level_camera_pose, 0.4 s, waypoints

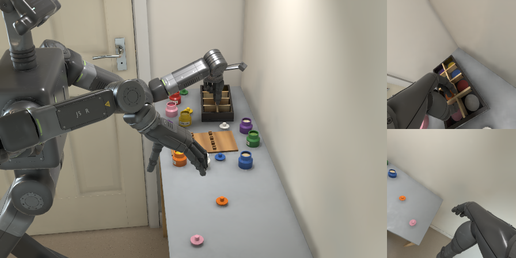R -45 692 939, 0 100 0, 100 0 7, 96, tips 15 -12 123, 21 106 124, 4 106 125, -13 107 122, -28 104 102. L 88 958 1738, 1 100 -9, 1 -9 -100, 20, tips 15 -31 124, 24 -67 126, 6 -65 126, -10 -40 66, -21 -39 59. Base. Camera 1030, 0 53 85, 100 1 0
R489673485500600500600500507096t500500500i500500500m500500500r500500500l500500500 L522739684501600491501491400020t500500500i500500500m500500500r500500500l500500500 B500500500

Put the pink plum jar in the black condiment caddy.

L510734685499600494480494402045t500514500i499490499m500488500
